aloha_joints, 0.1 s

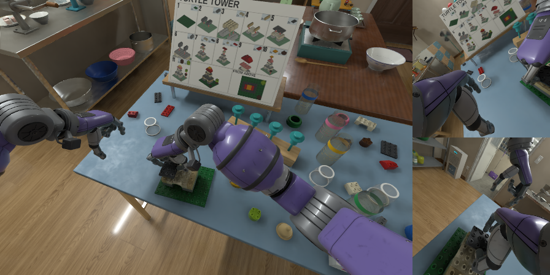R joints 59 9 -51 97 46 -77 -18, 422 105 830, -3 -2 -100, 25 97 -2, 26, tips 15 19 107, 16 75 108, 6 45 62, -10 43 55. L joints 46 67 -32 118 54 -57 22, 472 269 888, 0 0 -100, -94 34 -1, 50, tips 15 -2 124, 15 -91 125, 6 -44 74, -10 -40 66. Torso joints 437. Base. Head 0 52. Camera 159 0 1313, 61 0 -79, 0 -100 0
[0.808, 1.177, -0.563, 2.060, 0.940, -0.987, 0.387, 0.52, 0.015, -0.002, 0.124, 0.015, -0.091, 0.125, 0.006, -0.044, 0.074, -0.010, -0.040, 0.066, 1.025, 0.162, -0.893, 1.699, 0.800, -1.339, -0.313, 0.27, 0.015, 0.019, 0.107, 0.016, 0.075, 0.108, 0.006, 0.045, 0.062, -0.010, 0.043, 0.055, 0.437, 0.000, 0.000, 0.000, 0.001, 0.908]

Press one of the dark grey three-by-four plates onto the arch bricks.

[0.808, 1.177, -0.563, 2.061, 0.940, -0.987, 0.387, 0.52, 0.015, -0.002, 0.124, 0.015, -0.092, 0.125, 0.006, -0.044, 0.074, -0.010, -0.041, 0.066, 1.011, 0.167, -0.890, 1.697, 0.795, -1.320, -0.317, 0.12, 0.016, 0.033, 0.103, 0.019, 0.061, 0.103, 0.006, 0.045, 0.062, -0.010, 0.043, 0.055, 0.437, 0.000, 0.000, 0.000, -0.001, 0.906]
